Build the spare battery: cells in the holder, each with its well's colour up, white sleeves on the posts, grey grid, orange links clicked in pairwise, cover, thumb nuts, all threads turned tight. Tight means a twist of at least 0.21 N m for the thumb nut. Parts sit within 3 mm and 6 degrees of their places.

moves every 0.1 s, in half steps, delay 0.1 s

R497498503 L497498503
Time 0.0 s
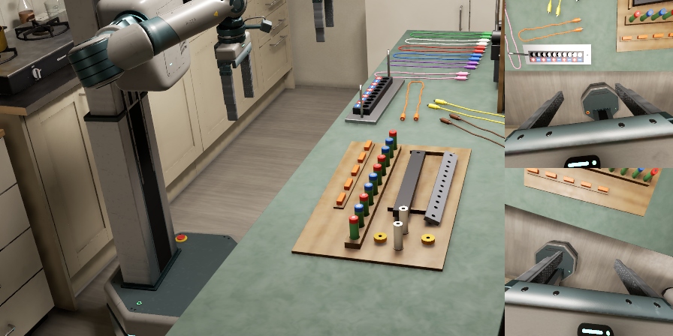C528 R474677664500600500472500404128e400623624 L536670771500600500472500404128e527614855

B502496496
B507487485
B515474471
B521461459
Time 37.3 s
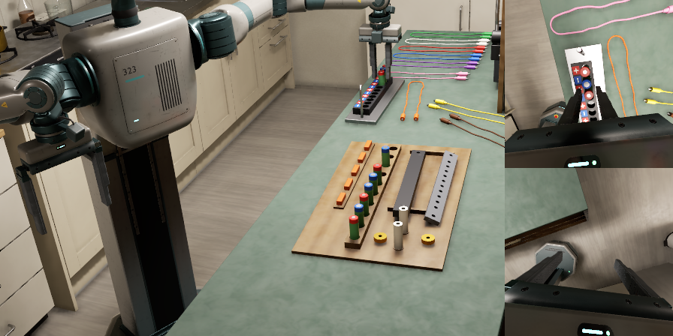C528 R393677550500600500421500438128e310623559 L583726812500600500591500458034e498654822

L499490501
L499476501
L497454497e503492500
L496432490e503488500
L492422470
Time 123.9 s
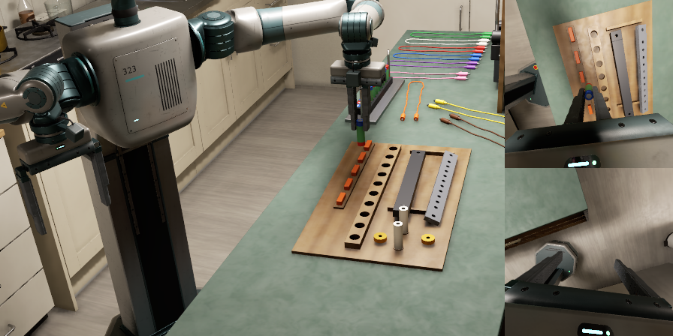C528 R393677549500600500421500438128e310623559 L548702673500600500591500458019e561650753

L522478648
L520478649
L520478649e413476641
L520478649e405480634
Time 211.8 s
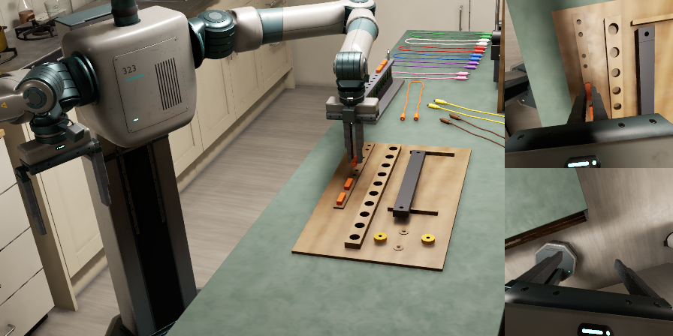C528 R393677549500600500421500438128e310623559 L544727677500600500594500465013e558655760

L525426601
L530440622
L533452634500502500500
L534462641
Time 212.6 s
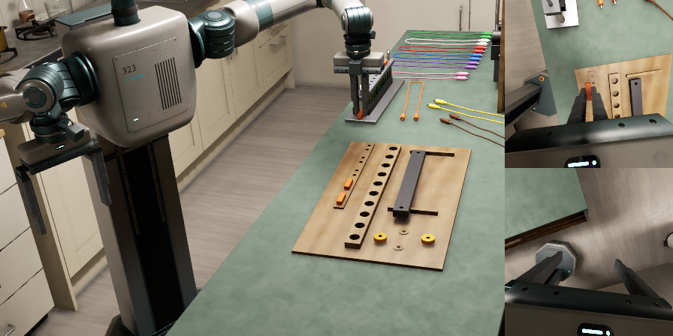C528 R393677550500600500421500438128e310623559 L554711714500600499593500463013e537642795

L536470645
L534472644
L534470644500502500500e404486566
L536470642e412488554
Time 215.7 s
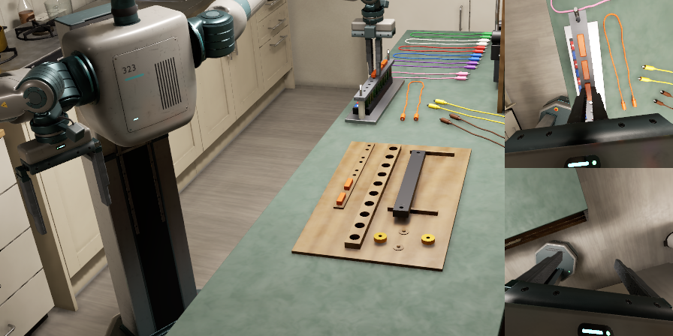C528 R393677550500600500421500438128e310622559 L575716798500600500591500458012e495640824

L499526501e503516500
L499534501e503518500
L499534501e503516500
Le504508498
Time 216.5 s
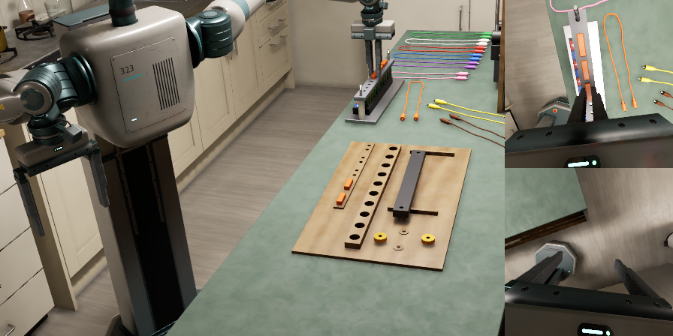C528 R392677549500600500421500438128e310623559 L575717797501600500591499458013e495641824

L499518501
L499504501
L499500501
L497498500499500501516
hold
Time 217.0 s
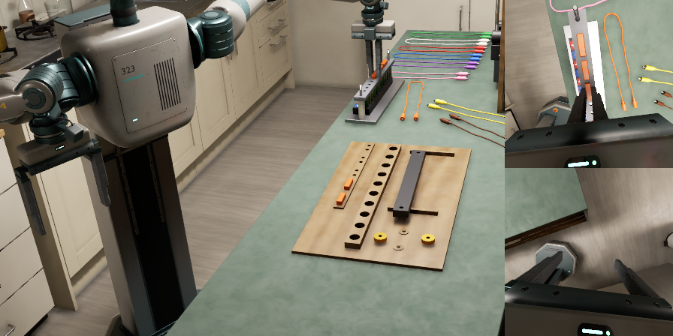C528 R393677549500600500421500438128e310623559 L576717797500600500591500458013e495640823

hold
hold
L499494501
L499484501
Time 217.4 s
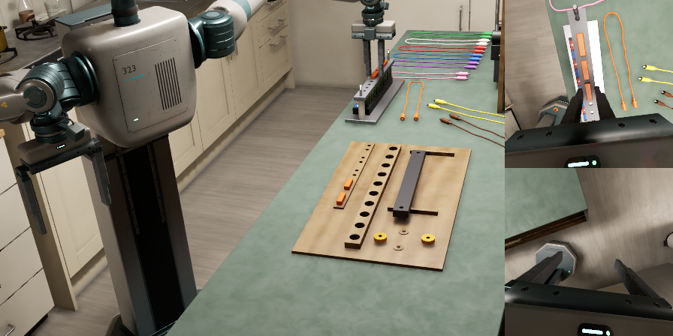C528 R393677550500600500421500438128e310623559 L575717797500600500591500458029e495640824

L499466501
L497444497e497488500
L493426487e497486500
L486424462e501486499
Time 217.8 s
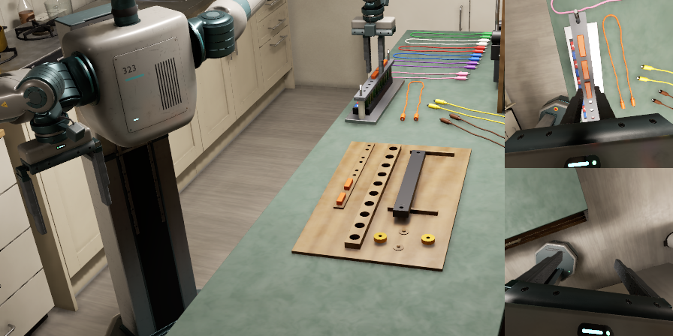C528 R393677550500600500421500438128e310623559 L576713797500600500591500458029e495639824

L479434435e506486497
L471454403e514490494
L465474378500498500500e522494491
L459492364e532496487
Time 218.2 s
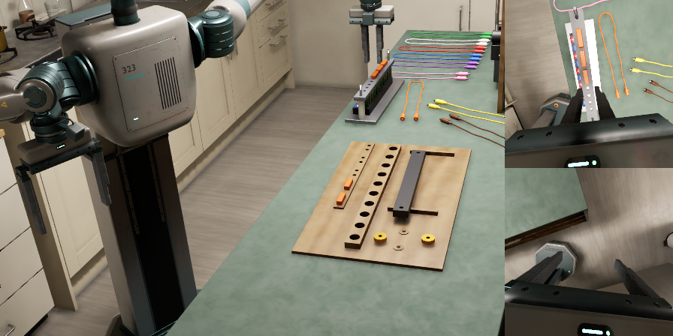C528 R393677550500600500421500438128e310622559 L573703789500600500591500458029e495637823

L457506357e546502481
L454512354499498501500
L456516352
L456516352499498501500
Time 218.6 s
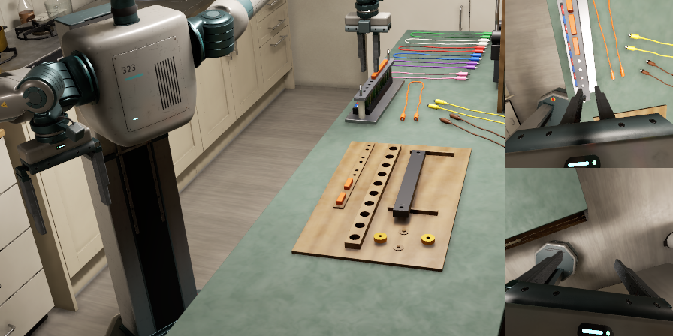C528 R393677549500600500421500438128e310622559 L568702770500600500591500459029e501637821

L456518352e584510453
L454516354499498501500e591514446
L454518354e596522440
L456516352497498500500e602520428
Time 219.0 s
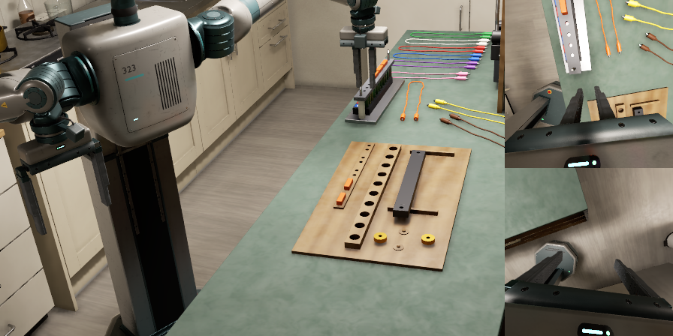C528 R393677550500600500421500438128e310623559 L561706743500600501592500460029e514637814

L457516354e607520414
L456516352497498500500e610524403
L456516352500496500500
L454516354
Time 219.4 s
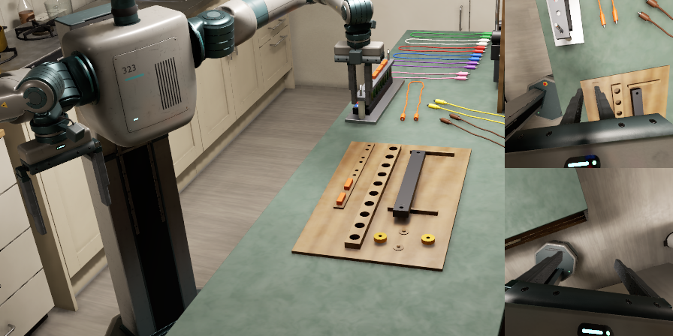C528 R393677550500600500421500438128e310623559 L554708720500600500592500461029e531641802

L454518354
L456516352497498500500
L456516352
L456518355497498500500
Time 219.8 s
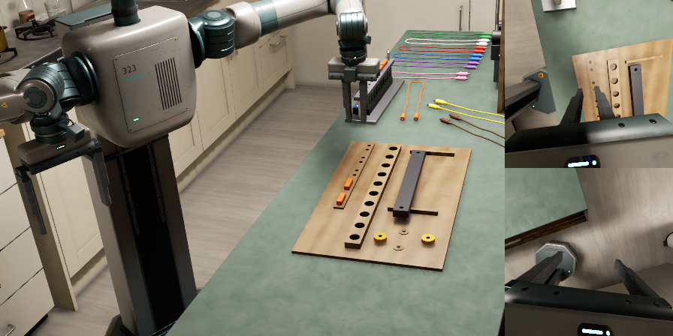C528 R393677549500600500421500438128e310623559 L548711697500600501593500463029e548646781

L456524355e569530339
L457534359e556530340
L460546368500498500500e543536345
L467560393e528538375
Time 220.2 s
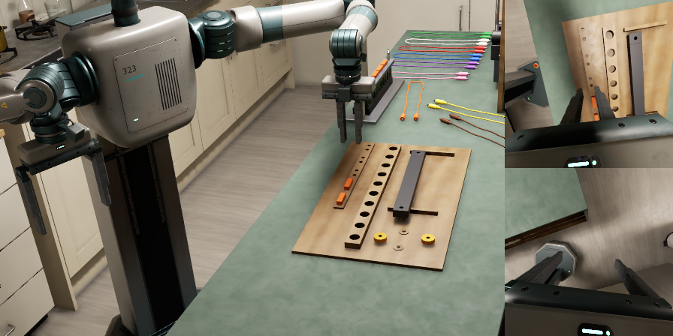C528 R393677549500600500421500438128e310623559 L541715674500600500593500464029e560651757

L476572424e515544412
L486570456e506538453
L493560482
L497538494
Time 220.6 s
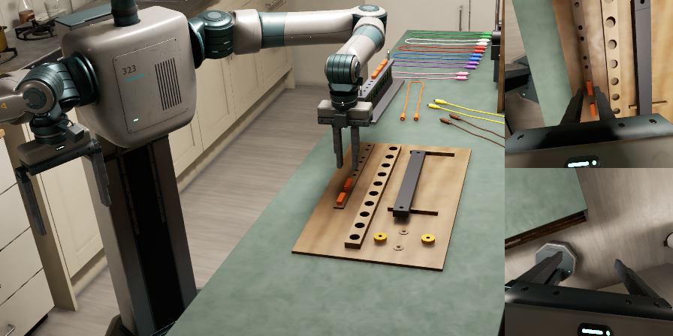C528 R393677549500600500421500438128e310623559 L537725659500600501593501464029e563657740

hold
L499506501
hold
hold
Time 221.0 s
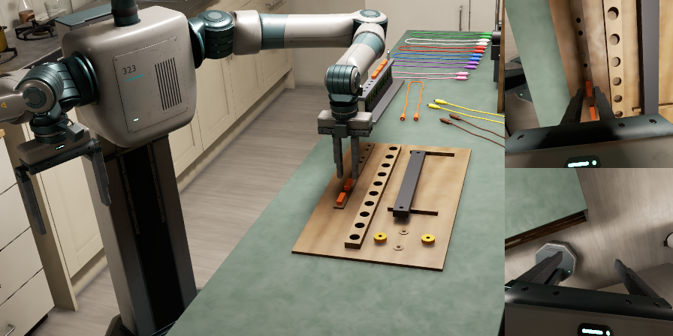C528 R393677549500600500421500438128e310623559 L537730658500600500593500464029e563660739

hold
L499510501
L499522499
L499532499
L499530499
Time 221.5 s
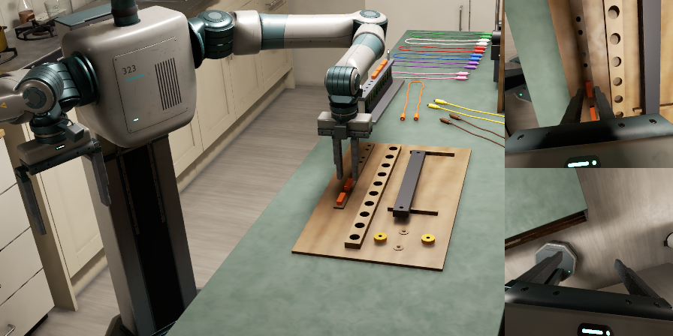C528 R393677549500600500421500438128e310623559 L537732658500600500593500464029e563660739

L499522501
hold
hold
L499500501499500499471
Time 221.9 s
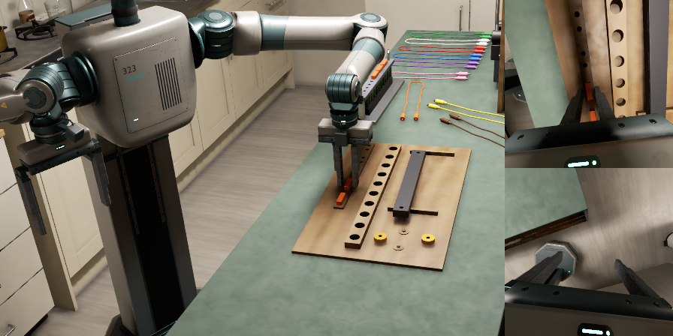C528 R393677549500600500421500438128e310623559 L537736658500600500593500464029e563662738

hold
hold
hold
hold
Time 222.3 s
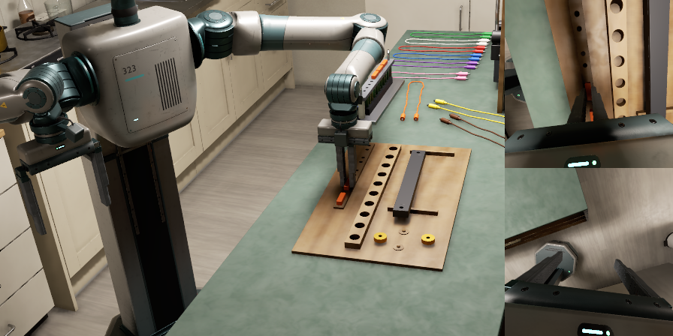C528 R393677549500600500421500438128e310623559 L536736658500600500593500464013e563662739

hold
L499484501
L500468503
L502444513
L506428528
L514420558
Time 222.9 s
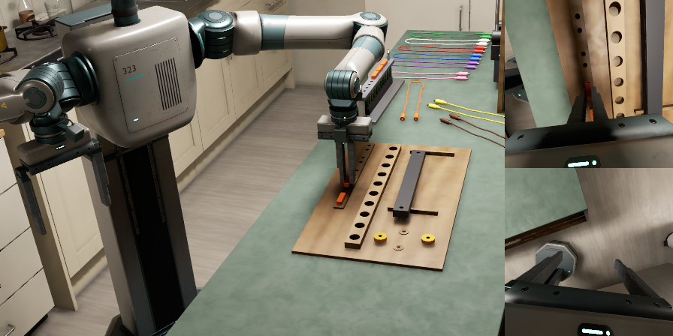C528 R393677549500600500421500438128e310623559 L537732658500600500593500464013e563661739

L522422587
L529434614501502501500
L533448631
L534460638501502501500
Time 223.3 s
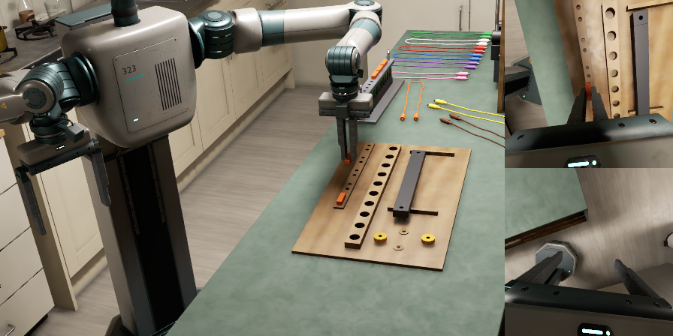C528 R393677549500600500421500438128e310623559 L540720669501600499593499464013e561654752

L534468641
L536470642500502500500
L536472642
L534472644500504500500
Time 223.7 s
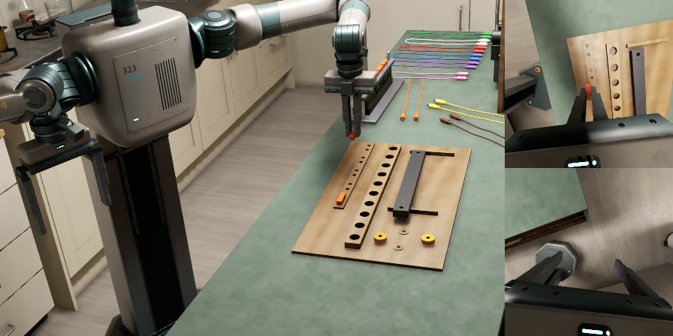C528 R393677550500600500421500438128e310623559 L545715691500600499593500463013e551648776

L534472644e401466624
L536472642
L536472642501502499500
L536474642
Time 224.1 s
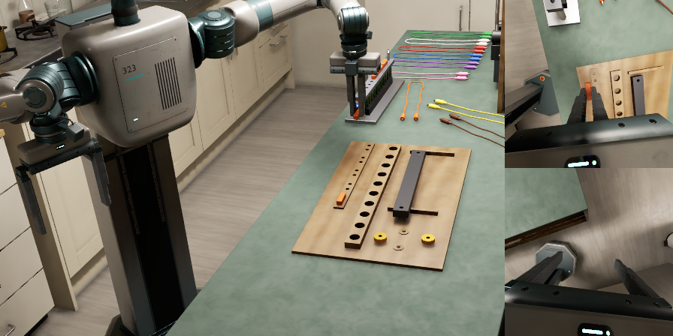C528 R393677550500600500421500438128e310623559 L551711713500600499592500461013e535641797

L534472644501502499500
L534472644e397484573
L534472644501502501500e404488563
L534472644e411490553
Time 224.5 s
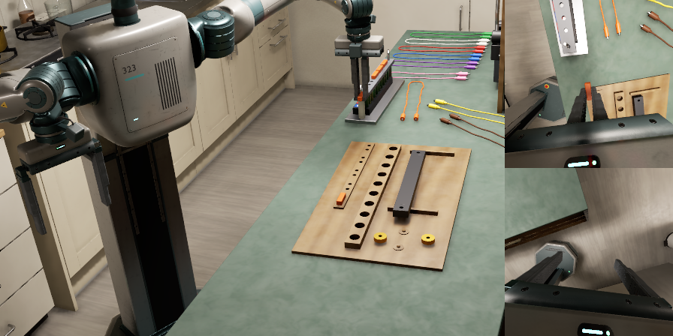C528 R393677550500600500421500438128e310623559 L557706735500600499592500461013e518637812

R499498501 L537472643501502499500e416490544
L536474642501502499500e427492536
L536478642e436494530
L534488641501502499500e443498525
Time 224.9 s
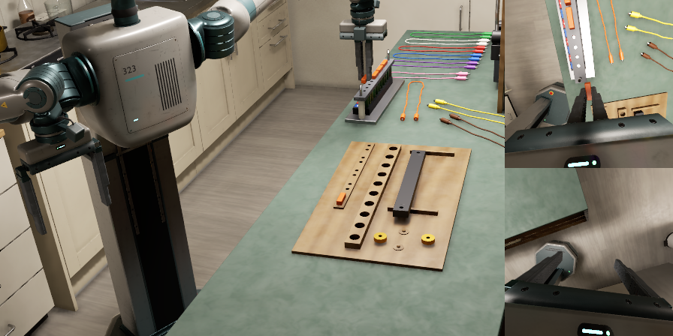C528 R393677550500600500421500438128e310623559 L562703755500600499592500460013e504636819

L533500634501502499500
L527522614
L520540589
L513554556
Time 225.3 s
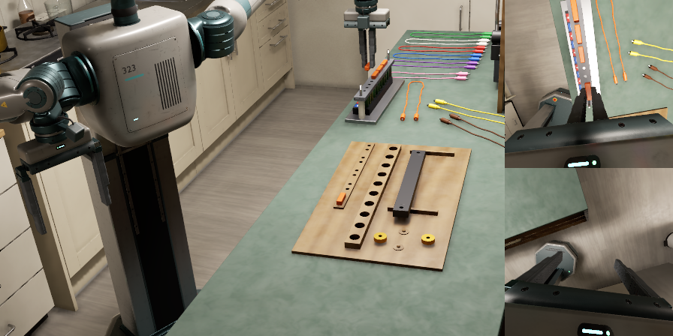C528 R393677550500600500421500438128e310623559 L568702779500600499591500459013e496636823

L505558530
L502552513e503514500
L499542504e503514500
L499526501500502500500e503512500
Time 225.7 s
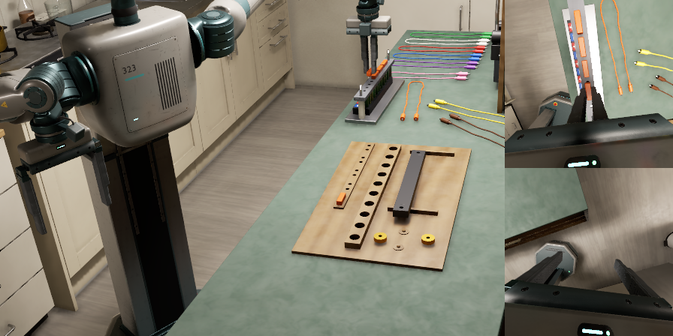C528 R393677550500600500421500438128e310623559 L570711786500600500591500459013e494637824

L497514500
hold
hold
hold
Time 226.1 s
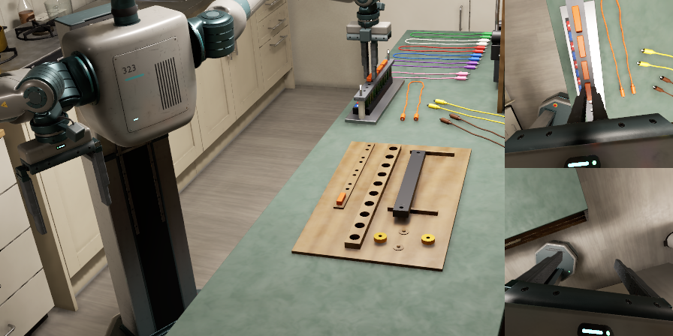C528 R393677550500600500421500438128e310623559 L570715786500600500591500458013e495639824

L499500501
hold
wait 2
L497502500
L496506499
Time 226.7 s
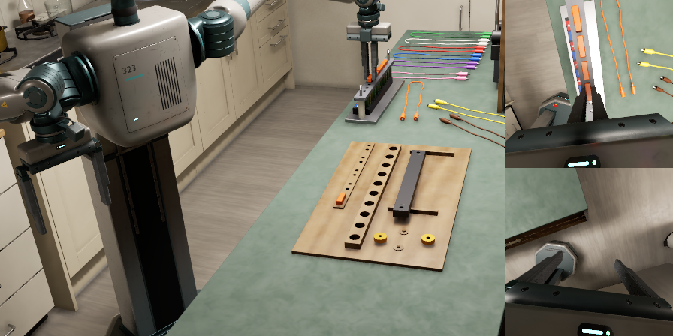C528 R393677550500600500421500438128e310623559 L570715786500600500591500458013e495639824

L496512499
L496514499
L497520500
L497524500
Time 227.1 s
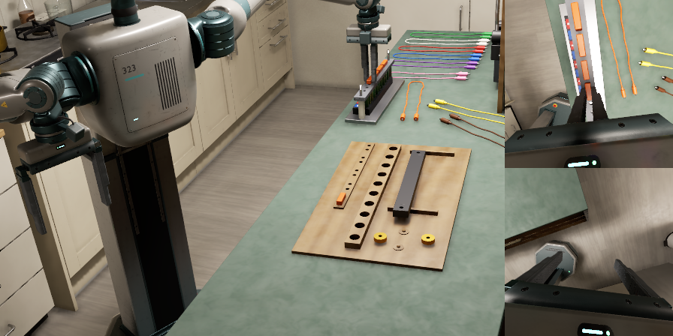C528 R393677550500600500421500438128e310623559 L570717786500600500591500458013e495639824

L497526500
L499534501
L499536501
hold
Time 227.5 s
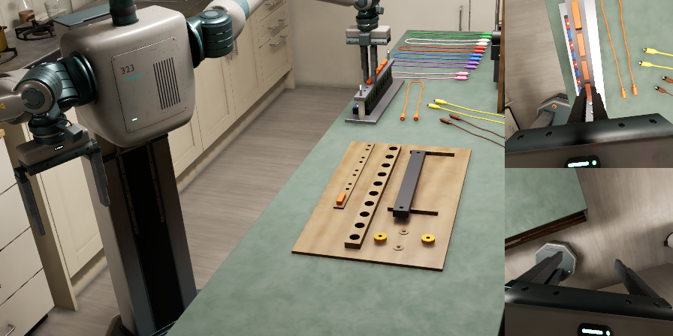C528 R393677549500600500421500438128e310622559 L570717786501600500591499458013e495639824

hold
hold
L499518501
L499504501e500504500
L499500501
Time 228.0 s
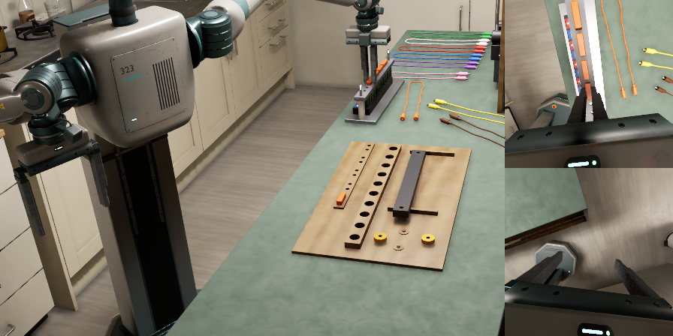C528 R393677549500600500421500438128e310622559 L570717786501600500591499458013e495639823

L499498501499500501516
hold
hold
hold
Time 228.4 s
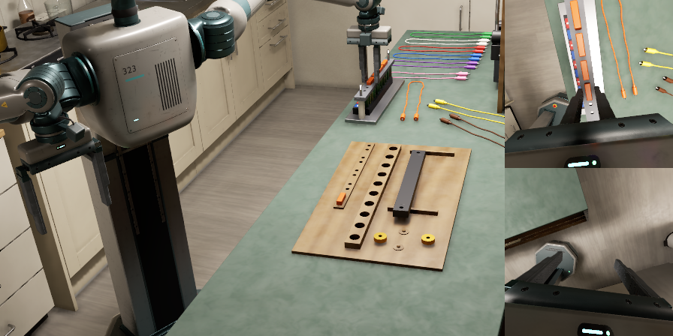C528 R393677550500600500421500438128e310623559 L570718786500600500591500458029e495639824

L496494502
L497482500
L497466500
L496446493
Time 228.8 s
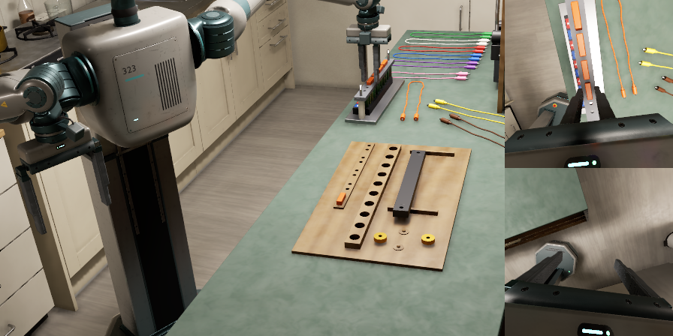C528 R393677550500600500421500438128e310623559 L570716786500600499591500458029e495639824

L492432479e501488499
L483432448e510488496
L476442418500498500500e522494491
L466464388
